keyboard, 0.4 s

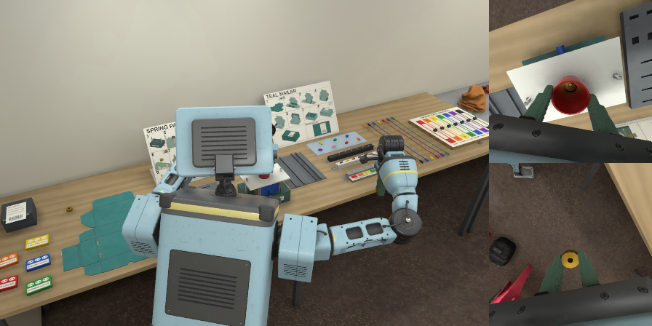R 515 987 1190, 0 100 0, 0 0 100, 25. L 74 1040 1404, 0 100 -1, -100 0 10, 57. Base. Camera 2002, -1 58 81, 100 1 0

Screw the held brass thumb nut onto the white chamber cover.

R> x11 L> z11
